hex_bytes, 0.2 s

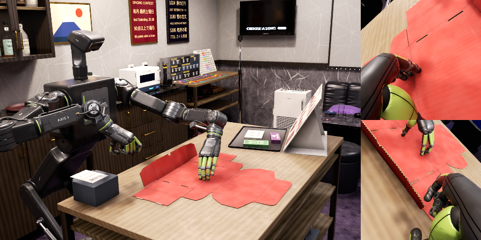R -219 476 1341, 1 99 17, 100 0 -8, 30, tips 16 16 107, 16 78 108, 6 44 74, -9 40 66, -21 39 59. L 89 577 1404, 1 100 -3, 40 2 92, 96, tips 13 10 123, 20 -101 126, 2 -105 124, -12 -103 122, -28 -102 104. Base. Camera 592, -1 25 97, 100 3 0

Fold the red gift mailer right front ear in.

7F8801801800800800AF180080080080080080080080080080080080080080080080080080080080080002F800800800800800800800800800800800800800800800800800800
